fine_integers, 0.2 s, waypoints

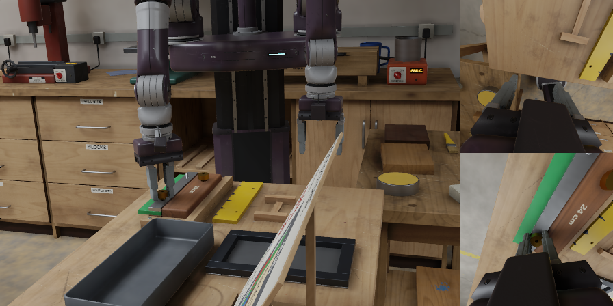R 493 -208 57, 0 0 -100, -39 92 0, 25. L 365 155 106, 0 0 -100, -27 -96 0, 75. Base. Camera 1640 -26 478, -96 -3 -28, -1 100 -5
49258,-20750,5686,6223,-30782,-47,2471,36527,15457,10557,31080,-4348,-15,7516,0,0,0

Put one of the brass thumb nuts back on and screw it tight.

49242,-20723,5690,3244,-31153,-27,3471,36517,15443,10561,31074,-4347,-12,7516,-6,-4,-3
